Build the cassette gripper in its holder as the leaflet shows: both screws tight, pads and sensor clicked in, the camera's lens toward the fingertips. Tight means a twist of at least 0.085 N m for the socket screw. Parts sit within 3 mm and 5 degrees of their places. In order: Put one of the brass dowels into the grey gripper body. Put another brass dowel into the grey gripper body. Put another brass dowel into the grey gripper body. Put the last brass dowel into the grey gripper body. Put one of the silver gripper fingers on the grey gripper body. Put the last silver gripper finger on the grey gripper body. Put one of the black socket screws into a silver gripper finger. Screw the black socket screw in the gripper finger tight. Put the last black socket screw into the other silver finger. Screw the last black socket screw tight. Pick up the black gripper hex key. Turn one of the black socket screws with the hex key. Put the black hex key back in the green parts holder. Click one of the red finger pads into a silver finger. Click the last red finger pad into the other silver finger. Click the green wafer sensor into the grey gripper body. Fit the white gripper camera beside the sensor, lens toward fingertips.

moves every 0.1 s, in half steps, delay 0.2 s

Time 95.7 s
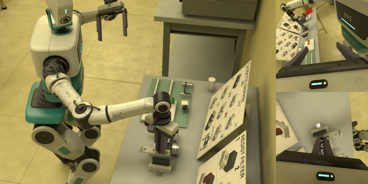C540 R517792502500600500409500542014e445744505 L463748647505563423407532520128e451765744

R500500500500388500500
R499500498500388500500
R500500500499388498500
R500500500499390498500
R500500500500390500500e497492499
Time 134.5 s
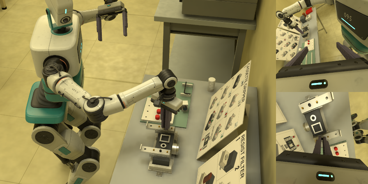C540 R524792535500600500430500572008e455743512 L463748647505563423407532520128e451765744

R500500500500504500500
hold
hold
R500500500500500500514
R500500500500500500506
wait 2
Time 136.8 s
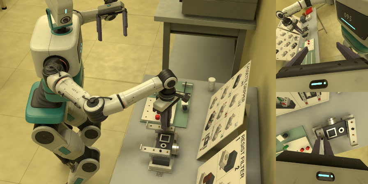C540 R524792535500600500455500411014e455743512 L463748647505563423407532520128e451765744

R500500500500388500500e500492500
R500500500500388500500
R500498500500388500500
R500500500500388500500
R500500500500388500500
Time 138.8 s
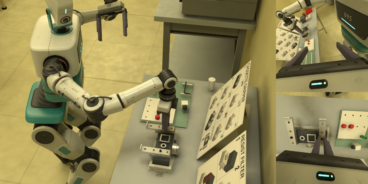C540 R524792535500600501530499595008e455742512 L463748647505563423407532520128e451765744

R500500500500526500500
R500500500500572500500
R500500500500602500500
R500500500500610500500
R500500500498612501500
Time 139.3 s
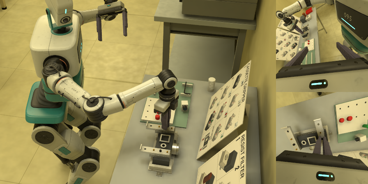C540 R524792535500600501570500571008e455742512 L463748647505563423407532520128e451765744

R500500500500612500500
R500500500500612500500e500494500
R500500500500612500500
R500500500500612500500
R500500500500612500500
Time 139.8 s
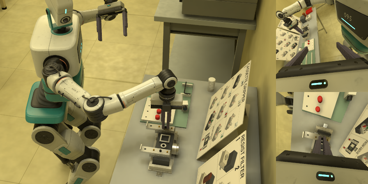C540 R524792535500600500596500472008e455742512 L463748647505563423407532520128e451765744

R500500500500610500500
R500500500500610500500
R500500500500612500500
R500500500500612500500
R500500500500612500500e500494500
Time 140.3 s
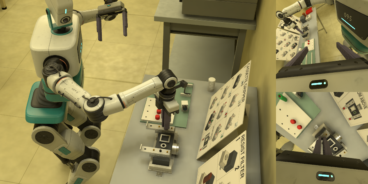C540 R524792535500600500521500402008e455743512 L463748647505563423407532520128e451765744

R500500500500612500500
R500500500500612500500
R500500500500612500500
R500500500500612500500
R500500500500612500500
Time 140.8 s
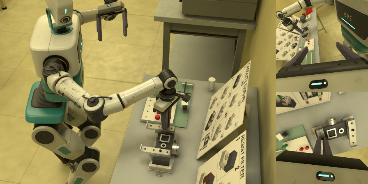C540 R524792535500600500424500435008e455742512 L463748647505563423407532520128e451765744

R500500500500612500500
R500500500500612500500
R500500500500612500500
R500500500500612500500e500494500
R500500500500592500500
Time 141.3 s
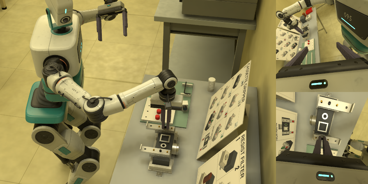C540 R524792535500600500407500537008e455743512 L463748647505563423407532520128e451765744

R500500500500556500500
R500500500500528500500
hold
hold
R500500500500500500515
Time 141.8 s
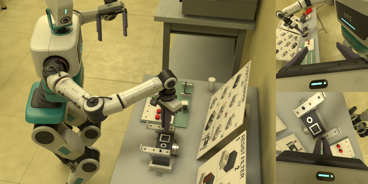C540 R524792535500600500435500576008e455743512 L463748647505563423407532520128e451765744

R500500500500500500506
hold
hold
R500500500500492500500
R500500500500452500500
R500500500500410500500
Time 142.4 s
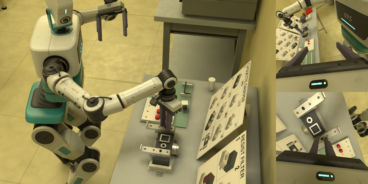C540 R524792535500600500434500575023e455743512 L463748647505563423407532520128e451765744

R500500500500392500500
R500500500500390500500
R500500500500388500500
R500500500499388498500
R500500500499388498500
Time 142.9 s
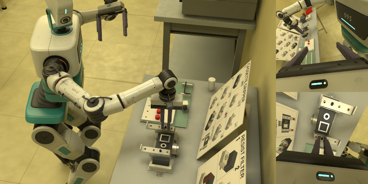C540 R524792535500600500401500487014e455743512 L463748647505563423407532520128e451765744

R500500500500388500500
R500500500500388500500e500492500
R500500500500388500500
R500498500500390500500
R500500500500390500500
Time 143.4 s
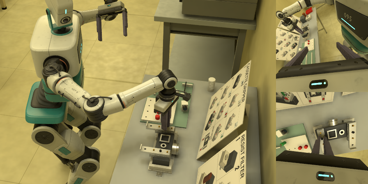C540 R524792535500600500465500406014e455742512 L463748647505563423407532520128e451765744

R500500500500388500500
R500500500500388500500
R500500500500388500500
R500500500500388500500
R500500500500388500500
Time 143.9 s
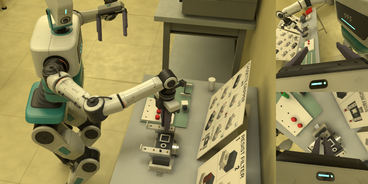C540 R524792535500600500566500425014e455743512 L463748647505563423407532520128e451765744

R500500500500388500500
R500500500500390500500
R500500500500390500500e500494500
R500500500500388500500
R500500500500388500500
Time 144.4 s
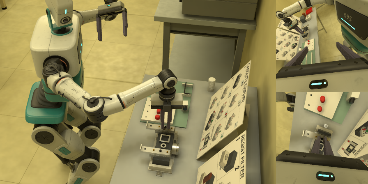C540 R524792535500600500598500521014e455742512 L463748647505563423407532520128e451765744

R500500500500388500500
R500500500500394500500
R500500500500424500500
R500500500500458500486
R500500500500482500500
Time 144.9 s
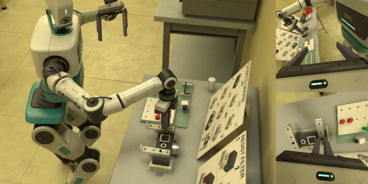C540 R524792535500600500538500592014e455743512 L463748647505563423407532520128e451765744

hold
hold
hold
hold
R500500500500508500500
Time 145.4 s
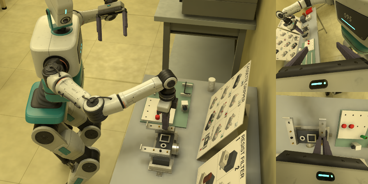C540 R524792535500600500531500595008e455743512 L463748647505563423407532520128e451765744

R500500500500548500500
R500500500500590500500
R500500500500608500500e503494501
R500500500500612500500
R500500500500612500500
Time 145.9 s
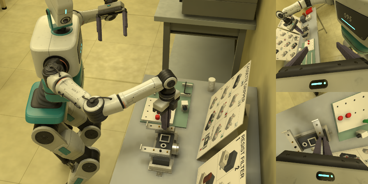C540 R524792535500600500578500563008e455742512 L463748647505563423407532520128e451765744

R500500500500612500500
R500500500500612500500
R500500500500612500500
R500500500500612500500
R500500500500612500500
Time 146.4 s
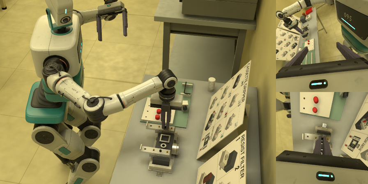C540 R524792535500600500592500461008e455743512 L463748647505563423407532520128e451765744

R500500500500612500500e500494500
R500500500500612500500
R500500500500612500500
R500500500500610500500
R500500500500610500500
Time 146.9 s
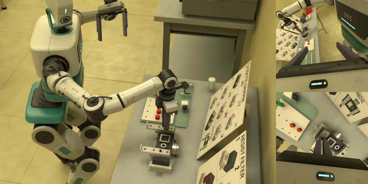C540 R524792535500600500509500400008e455742512 L463748647505563423407532520128e451765744

R500500500500612500500
R500500500500612500500
R500500500500612500500
R500500500500612500500e500496500
R500500500500612500500
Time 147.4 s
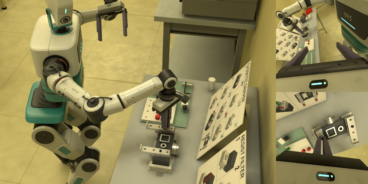C540 R524792535500600500417500444008e455743512 L463748647505563423407532520128e451765744

R500500500500612500500
R500500500500612500500
R500500500500614500500
R500500500500608500500
R500500500500578500500
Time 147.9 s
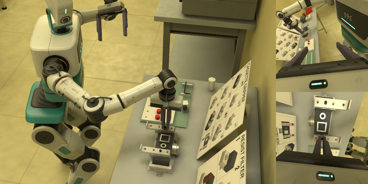C540 R524792535500600500411500546009e455743512 L463748647505563423407532520128e451765744

R500500500500544500500
R500500500500518500500
hold
hold
R500500500500500500514
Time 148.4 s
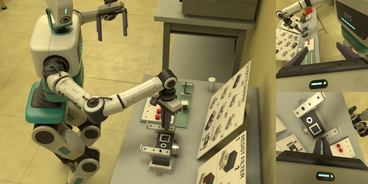C540 R524792535500600500436500577008e455743512 L463748647505563423407532520128e451765744

hold
hold
hold
R501492506499498498500
R504478516498496496500
R509474540495490494500e517482516
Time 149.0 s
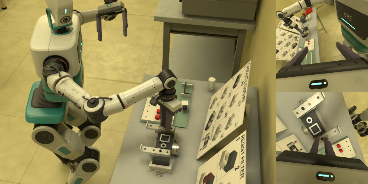C540 R524791535500600500436500577022e455743512 L463748647505563423407532520128e451765744

R517484572488480490500e524480526
R525494595486474487500e534492534
R526500602488474486500e536496540
R526504603487474484500
R526506603489474483500
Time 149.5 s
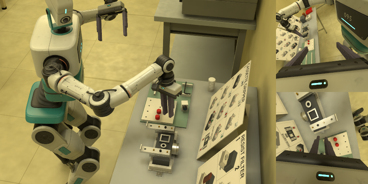C540 R529788555511599491424514563022e462740520 L463748647505563423407532520128e451765744

R526508603491474482500
R528512602491474482500
R528514602491474482492
R529516604494476483500
R531520603495476482500
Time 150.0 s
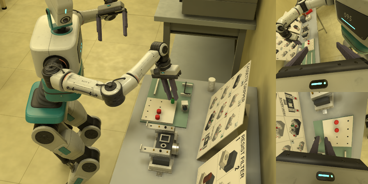C540 R537790584530594486415533540022e472740535 L463748647505563423407532520128e451765744

R532522601495476482500
R534526597496478484500
R536530592497482486500
R534532575499488489500
R527530549499494494500
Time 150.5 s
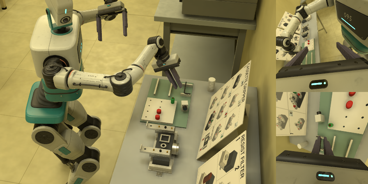C540 R547797612546588489414548520014e479743554 L463748647505563423407532520128e451765744

R519524524
R512516510
R506510503502498499500
R504506500
R504504498
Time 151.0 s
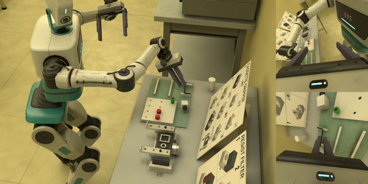C540 R551803619549587490415550517014e481746561 L463748647505563423407532520128e451765744

hold
hold
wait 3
R505510497500502500500
R513520495500504500500e501504506
R514522497e502502508
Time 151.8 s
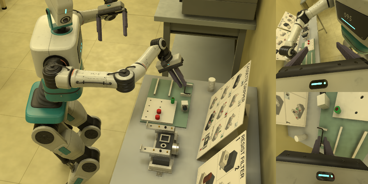C540 R552804619549587490415550517014e481747561 L463748647505563423407532520128e451765744

R512518498
R506512499
R502506499500500500486
hold
hold
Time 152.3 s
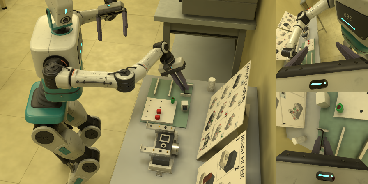C540 R555808618549587489415550518014e481748563 L463748647505563423407532520128e451765744

hold
hold
hold
R500496500
R498480496501494502500
R496460488501486506500
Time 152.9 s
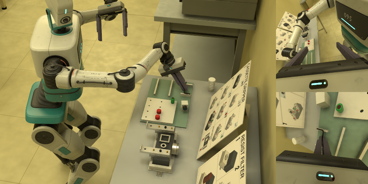C540 R555808618549587489415550518004e481748562 L463748647505563423407532520128e451765744

R489448465501464520500
R483446446500442531500
R480454436498432535500
R479464434492428536500
R480470436486428534500
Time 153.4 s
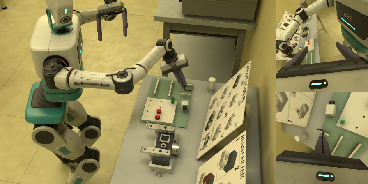C540 R552797609534594504407535488004e478742551 L463748647505563423407532520128e451765744

R479474437483428532500
R478476435476426528500
R477480433473426525500
R476482431468428521500
R478482431466428517500
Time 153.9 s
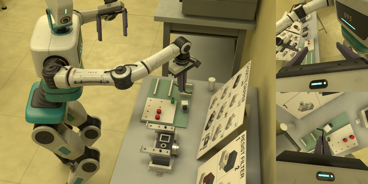C540 R546789591500600501432501426004e480735560 L463748647505563423407532520128e451765744

R479484430464428514500
R480484431463428508500e488472455
R479486430463428503500e475454430
R477488429464428500500
R475490430466430495500
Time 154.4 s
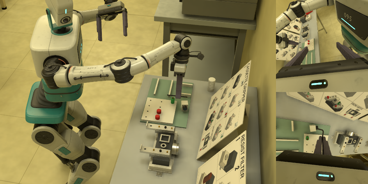C540 R540784572500594465496465406004e477728552 L463748647505563423407532520128e451765744

R478490431468432490500
R478490431470434486500
R476492431471434483500
R475494430474434480500
R475494430479434477500
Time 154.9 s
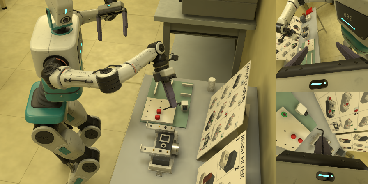C540 R533781552539577449545436438004e460724523 L463748647505563422407532520128e451765744

R476496431484440477500
R477500433488448477500
R479500439491454478500
R481500449494468483500
R485504458497482490500
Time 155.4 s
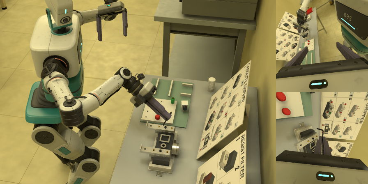C540 R527780533578556471552417480004e420743495 L463748647505563422407532520128e451765744

R492506472
R495506482
R498506492
R500506496
hold
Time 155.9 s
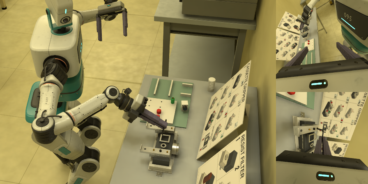C540 R524781525584550480549413488004e407750493 L463748647505563423407532520128e451765744

hold
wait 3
R496506500
R494512501498498501500
R496510500
R498506501500500500500
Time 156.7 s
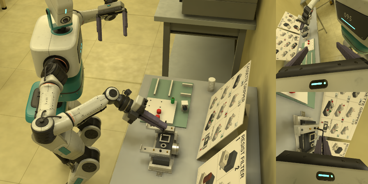C540 R523783525584550480549413488004e406751493 L463748647505563423407532520128e451765744

R499502498
R501502497
R503502496
R505502497
hold
